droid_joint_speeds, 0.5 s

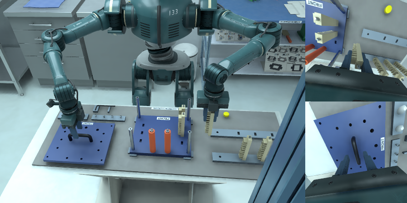R joints 87 46 -98 75 -89 80 -61, 547 -309 98, 0 0 -100, -100 0 0, 42. L joints 98 43 -102 92 -84 84 48, 501 222 162, 0 1 -100, 1 100 1, 26. Torso joints 446. Base. Camera 1233 100 901, -74 -10 -67, -10 99 -4

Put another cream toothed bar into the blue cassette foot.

[0.00, 0.00, 0.00, 0.00, 0.00, 0.00, 0.00, 0.62, -0.04, -0.54, 0.03, -0.31, 0.05, -0.02, 0.22, 1.00, -0.001, 0.000, 0.000, 0.000]
